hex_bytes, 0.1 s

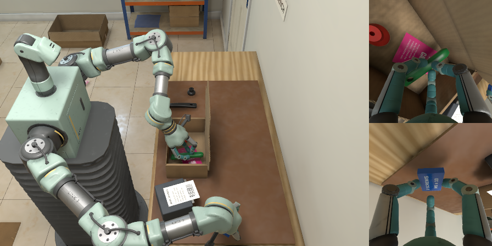R 135 983 454, 25 91 34, -42 -21 88, 42, tips 0 -30 147, 29 17 147, -20 12 144. L 2 1005 753, 46 89 -7, 88 -46 -14, 13, tips 0 11 144, 16 -7 146, -15 -5 146. Base. Camera 1077, -1 74 67, 100 2 0

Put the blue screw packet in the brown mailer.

800800800800800800CF18008008008008008008008008008027EF80D800800800FFB800800800800800800800800800800800800
